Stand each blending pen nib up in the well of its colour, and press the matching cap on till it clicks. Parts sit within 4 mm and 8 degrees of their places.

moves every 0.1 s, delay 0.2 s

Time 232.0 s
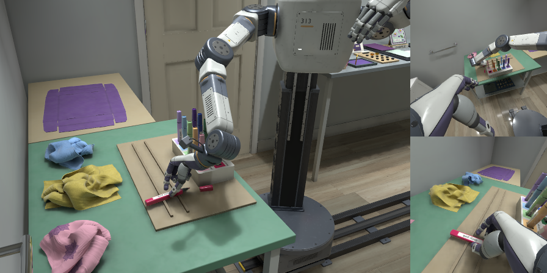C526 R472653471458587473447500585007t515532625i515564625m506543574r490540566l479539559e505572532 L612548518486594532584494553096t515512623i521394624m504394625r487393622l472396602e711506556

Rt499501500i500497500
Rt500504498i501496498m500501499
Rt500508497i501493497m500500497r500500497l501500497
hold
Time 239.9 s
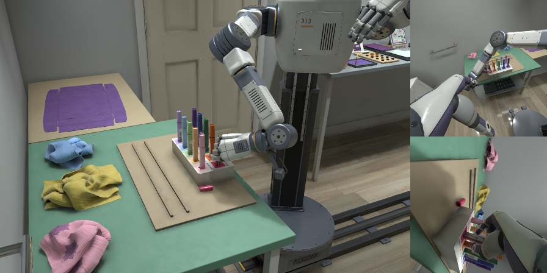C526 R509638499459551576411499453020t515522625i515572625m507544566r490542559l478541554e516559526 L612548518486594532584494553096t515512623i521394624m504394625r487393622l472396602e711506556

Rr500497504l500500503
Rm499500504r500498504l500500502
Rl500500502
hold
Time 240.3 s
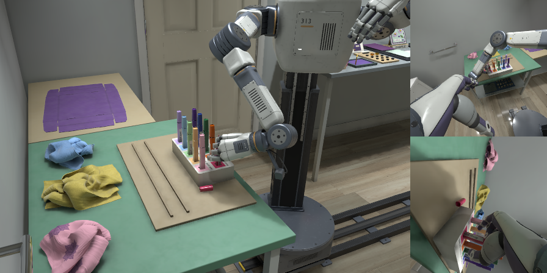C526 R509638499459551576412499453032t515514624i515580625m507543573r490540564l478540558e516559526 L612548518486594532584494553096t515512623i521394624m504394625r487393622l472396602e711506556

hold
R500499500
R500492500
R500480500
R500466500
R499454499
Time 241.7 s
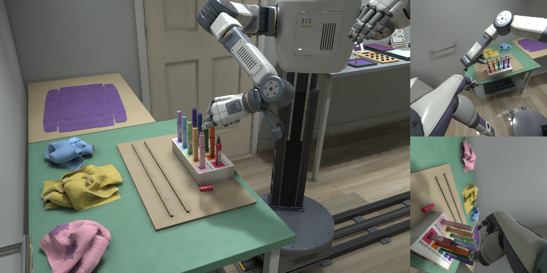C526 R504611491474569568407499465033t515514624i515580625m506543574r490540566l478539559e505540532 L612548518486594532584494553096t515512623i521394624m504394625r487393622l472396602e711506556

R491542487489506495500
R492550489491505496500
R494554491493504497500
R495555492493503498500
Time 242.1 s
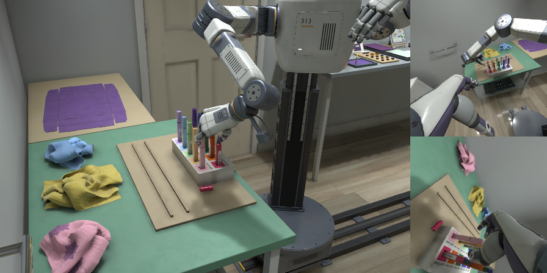C526 R500624484486581557403502475033t515514624i515580625m506543574r490540566l478539559e503549532 L612548518486594532584494553096t515512623i521394624m504394625r487393622l472396602e711506556

R496550494494502498500
R498540496496502498500e506529498
R499526498e503521501
R499513500
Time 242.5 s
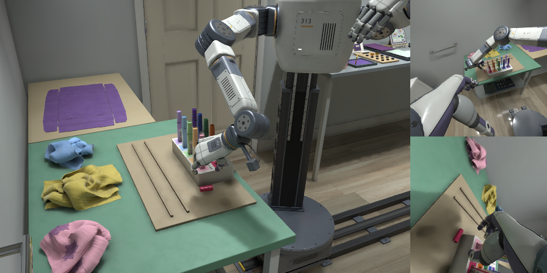C526 R499645481492586551402503479033t515514624i515580625m506543574r490540566l478539559e506562530 L612548518486594532584494553096t515512623i521394624m504394625r487393622l472396602e711506556

R500503500499500500500
hold
hold
R499507499
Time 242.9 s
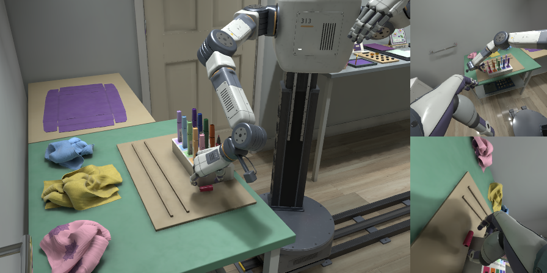C526 R498650480493586550402504480033t515514624i515580625m506543574r490540566l478539559e506565530 L612549518486594532584494553096t515512623i521394624m504394625r487393622l472396602e711506556

R499514499
R500515500
R500510500
R500505500
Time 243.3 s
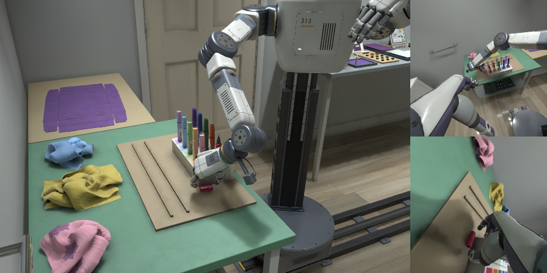C526 R498654480493586550402504480033t515514624i515580625m506543574r490540566l478539559e508568530 L612548518486594532584494553096t515512623i521394624m504394625r487393622l472396602e711506556

hold
hold
hold
Rt500512500i500488500
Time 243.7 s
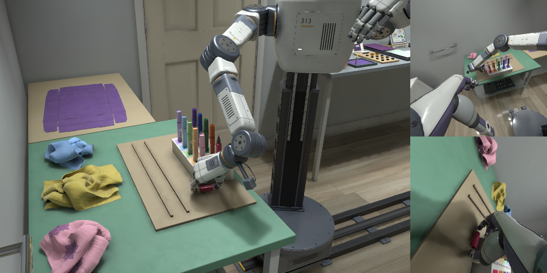C526 R498656480493586550402503480033t515514624i515580625m506543574r490540566l478539559e509569530 L612548518486594532584494553096t515512623i521394624m504394625r487393622l472396602e711506556

Rt500504500i500496500
Rt500508499i500492499m500500497r500500498l500500498
Rt501511498i501489498r500500497l501500497
Rm501500497r500500497
Rm501500497r500500497l501501498
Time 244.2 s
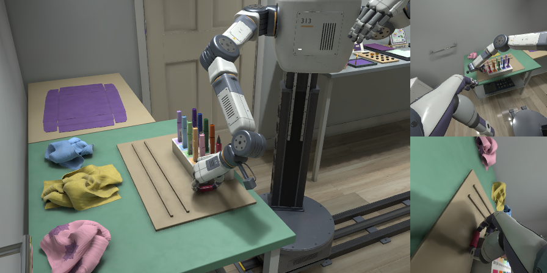C526 R498656480493586550402503480021t515521624i516572625m506543573r490540565l478539558e509569530 L612548518486594532584494553096t515512623i521394624m504394625r487393622l472396602e711506556

R500493500t500510498i501491498m500500497r500500497l501501498
R500481500m500500497l500500498
R500466500i501490498m500500497r500500497l500500498
R499454501500501499500m500500497l500500498
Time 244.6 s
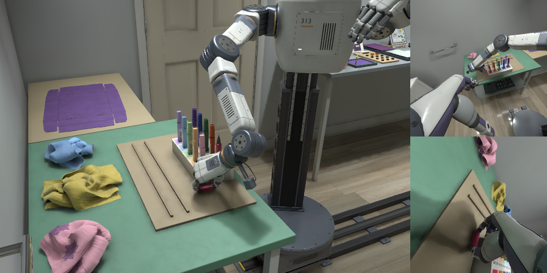C526 R498654480493586550402503480018t515524624i516570625m506543569r490540561l479540555e507566530 L612549518486594532584494553096t515512623i521394624m504394625r487393622l472396602e711506556

R498446503500502499500
R495445506500503499500m500500497r500501498l500501498
R492446510500505499500
R488448514500507498500
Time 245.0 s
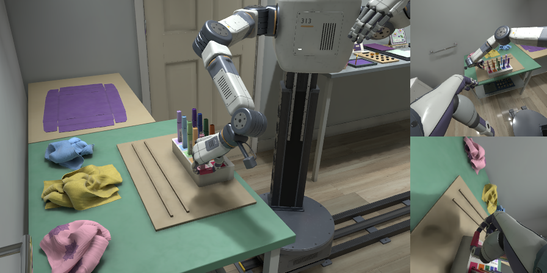C526 R498635481494587549402504481018t515524624i516570625m506543566r490540559l479540553e500553533 L612548518486594532584494553096t515512623i521394624m504394625r487393622l472396602e711506556

R485454518500510497500m500501499r499501499l500501499
R481464524499513497500
R478476528499516497500
R477489531499518497500m500501499r500502499
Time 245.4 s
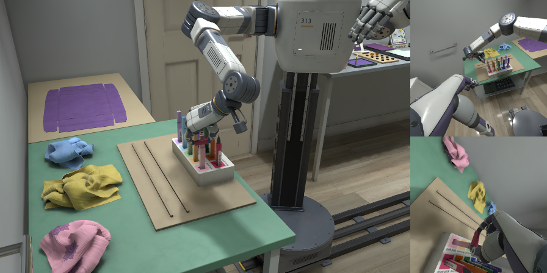C526 R493615487503587548400507493018t515524624i516570625m506544563r490541557l478542551e490542542 L612549518486594532584494553096t515512623i521394624m504394625r487393622l472396602e711506556

R476497531499519497500
R477501531499519498500
R478502530499520499500
R480503529499520499500
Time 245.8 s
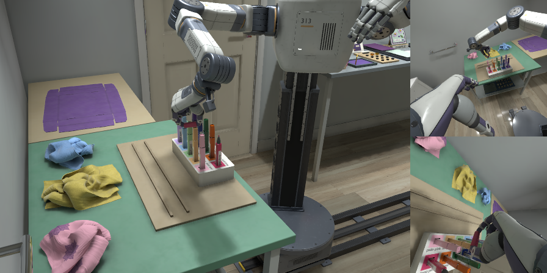C526 R484610500518588544402511518019t515524624i516570625m506545562r490543556l478542551e479542553 L612548518486594532584494553096t515512623i521394624m504394625r487393622l472396602e711506556

R482504527499520499500e483502524
R483506526499520499500
R484507525500520500500
R485508525500520500500
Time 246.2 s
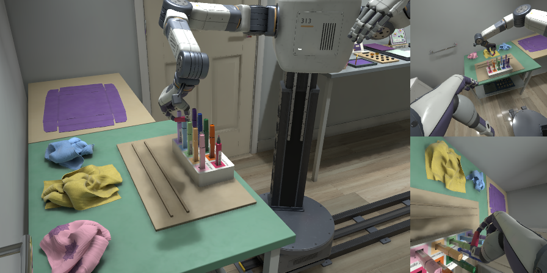C526 R477612511531589535411513544019t515524624i516570625m506545562r490543556l478542551e471543563 L612548518486594532584494553096t515512623i521394624m504394625r487393622l472396602e711506556

R486510523500519500500
R487512523500519500500
R488513522501520500500
R489513521501520500500t502509498
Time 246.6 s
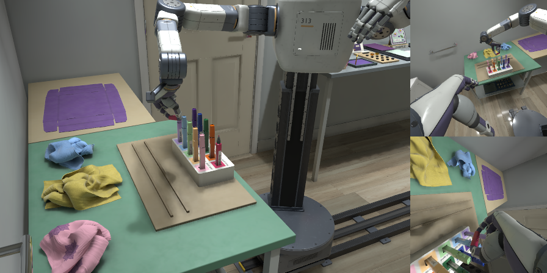C526 R471615521539589525427513567019t515524624i516570625m506545562r490543556l478542551e466547572 L612548518486594532584494553096t515512623i521394624m504394625r487393622l472396602e711506556

R489514520501520500500
R490514520501519500500
R491514519501519500500
R491515519501519500500
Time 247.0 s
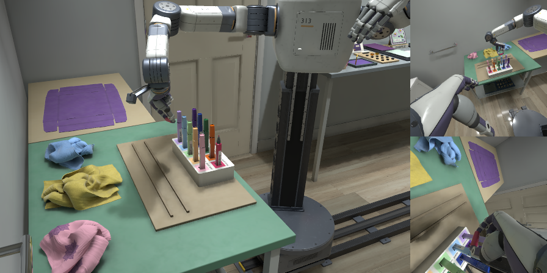C526 R466621529545588513450512585018t516524624i516570625m506545562r490543556l478542551e463550580 L612548518486594532584494553096t515512623i521394624m504394625r487393622l472396602e711506556

R492515518501520500500
R493514517501520500500
R493514517501520500500
R493514517502520499500
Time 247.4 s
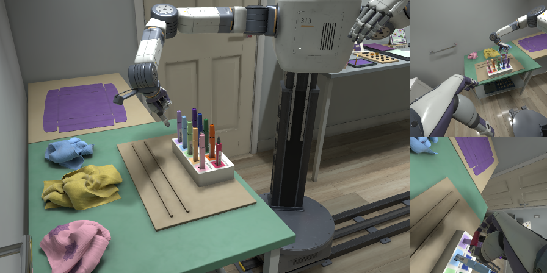C526 R463627536547588502475511596018t516524624i516570625m506545562r490543556l478542551e460553587 L612548518486594532584494553096t515512623i521394624m504394625r487393622l472396602e711506556

R494514517502519499500
R495514516502519499500
R495515515502520499500
R496514515502520499500
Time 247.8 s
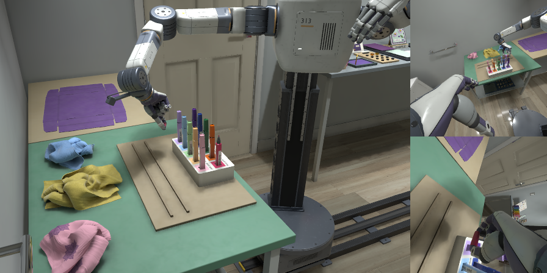C526 R461633543546588491503509600018t516524624i516570625m506545562r490543556l478542551e459556594 L612548518486594532584494553096t515512623i521394624m504394625r487393622l472396602e711506556

R496514515501519499500
R496515514501520498500
R497515514502520498500
R497514513502519498500
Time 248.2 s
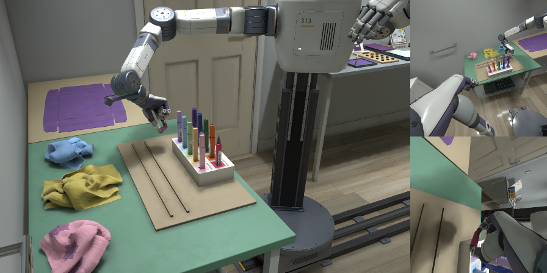C526 R459639548544588480531506595018t516524624i516570625m506545562r490543556l478542551e458557600 L612548518486594532584494553096t515512623i521394624m504394625r487393622l472396602e711506556

R498514513501519498500t500509499
R498514513501520498500
R498515512501519498500
R499517511501517498500
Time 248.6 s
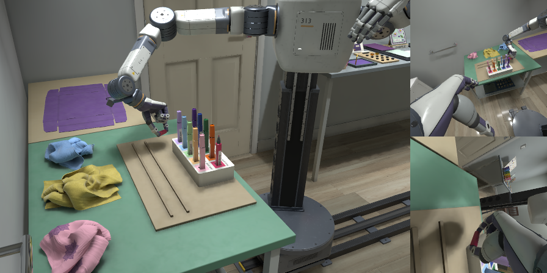C526 R458645553539587470556503582019t516524624i516570625m506545562r490543556l478542551e458558606 L612549518486594532584494553096t515512623i521394624m504394625r487393622l472396602e711506556

R499520508501513498500
R499522505501509499500
R500518502
R500509501500501500500
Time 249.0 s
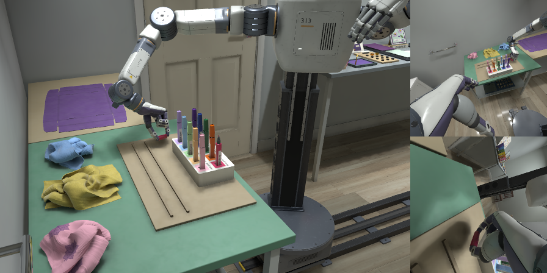C526 R457653557534587464573500568019t516524624i516570625m506545562r490543556l478542551e458559606 L612548518486594532584494553096t515512623i521394624m504394625r487393622l472396602e711506556

hold
hold
hold
Rt501507499i501492499
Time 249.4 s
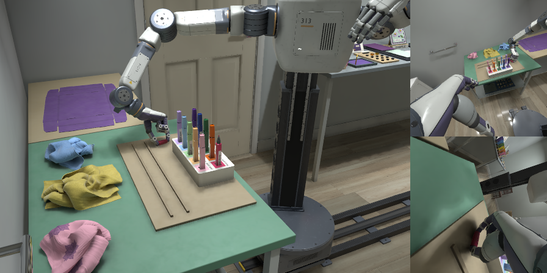C526 R457656557533587463575500566019t515524624i516570625m506545562r490543556l478542551e458560605 L612548518486594532584494553096t515512623i521394624m504394625r487393622l472396602e711506556

R501501500t500502500i500497500
Rt500499500i500501500
Rt500497500i500503500
R500501499t500495500i500505500
Rt500491500i500508500m500499505r500498504l501498502
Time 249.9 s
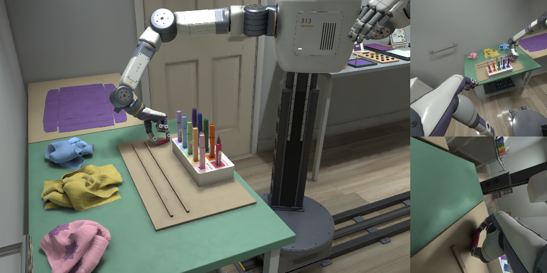C526 R457656558533587463575500566021t515522624i515572625m506545562r490543556l478542551e458560605 L612548518486594532584494553096t515512623i521394624m504394625r487393622l472396602e711506556

Rt501490500i500505500m500498507r500499503l500499503
Rt501491500i500503500m500499509r500498507l501498506
Ri500502500m500500506r500500504l500499504
Rm500500505
